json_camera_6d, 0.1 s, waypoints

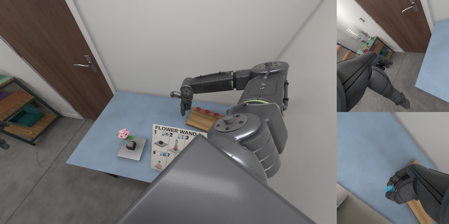R 90 13 700, -6 95 31, 15 -30 94, 8, tips 12 30 104, 21 52 105, 4 49 105, -9 36 47, -18 35 43. L -506 71 346, 0 62 78, 70 56 -45, 81, tips 13 10 103, 18 -89 104, 3 -90 105, -11 -90 102, -24 -88 86. Base. Head -44 51. Camera 741, 0 -62 -78
{"right": {"position": [0.090, 0.013, 0.700], "rotation": [-0.987, -0.098, 0.125, 0.149, -0.296, 0.943], "gripper": 0.008, "thumb": [0.012, 0.030, 0.104], "index": [0.021, 0.052, 0.105], "middle": [0.004, 0.049, 0.105], "ring": [-0.009, 0.036, 0.047], "little": [-0.018, 0.035, 0.043]}, "left": {"position": [-0.506, 0.071, 0.346], "rotation": [0.715, -0.546, 0.438, 0.700, 0.558, -0.446], "gripper": 0.081, "thumb": [0.013, 0.010, 0.103], "index": [0.018, -0.089, 0.104], "middle": [0.003, -0.090, 0.105], "ring": [-0.011, -0.090, 0.102], "little": [-0.024, -0.088, 0.086]}, "base": [0.000, 0.000, 0.000], "head": [-0.774, 0.897]}

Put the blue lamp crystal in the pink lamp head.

{"right": {"position": [-0.004, 0.013, 0.666], "rotation": [-0.954, 0.118, -0.274, -0.298, -0.318, 0.900], "gripper": 0.000, "thumb": [0.014, 0.043, 0.100], "index": [0.019, 0.045, 0.103], "middle": [0.004, 0.043, 0.102], "ring": [-0.009, 0.036, 0.047], "little": [-0.018, 0.036, 0.043]}, "left": {"position": [-0.506, 0.072, 0.346], "rotation": [0.715, -0.547, 0.437, 0.699, 0.559, -0.445], "gripper": 0.081, "thumb": [0.013, 0.010, 0.103], "index": [0.018, -0.089, 0.104], "middle": [0.003, -0.090, 0.105], "ring": [-0.011, -0.090, 0.102], "little": [-0.024, -0.088, 0.086]}, "base": [0.000, 0.000, 0.000], "head": [-0.770, 0.897]}
